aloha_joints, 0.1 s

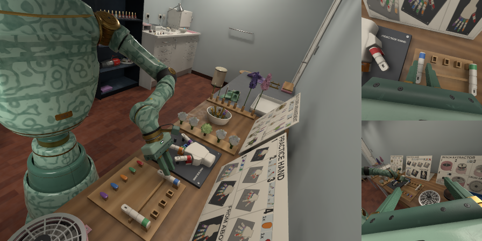R joints -37 54 60 130 -69 59 -65, 370 -356 361, 69 70 -20, 72 -70 5, 110. L joints 64 32 -82 100 54 -94 -70, 555 144 72, 58 9 -81, 15 -99 0, 21. Torso joints 343. Base. Camera 802 -255 572, -44 73 -53, 78 60 18
[1.118, 0.550, -1.424, 1.750, 0.940, -1.648, -1.229, 0.19, -0.646, 0.934, 1.054, 2.268, -1.212, 1.038, -1.137, 1.00, 0.343, 0.000, 0.000, 0.000]

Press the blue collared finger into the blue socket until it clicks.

[1.117, 0.552, -1.424, 1.750, 0.938, -1.645, -1.231, 0.19, -0.646, 0.934, 1.054, 2.267, -1.212, 1.038, -1.137, 1.00, 0.343, 0.000, 0.000, 0.000]
